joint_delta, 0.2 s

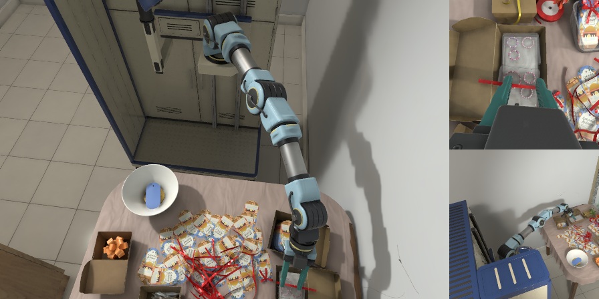R joints 61 79 -22 27 6 46 31, 471 -954 72, -2 -55 -83, -100 5 -1, 37. Torso joints 582. Camera 297 -1105 1003, -7 53 -85, 99 13 0

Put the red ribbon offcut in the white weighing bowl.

R503515500486500499503486
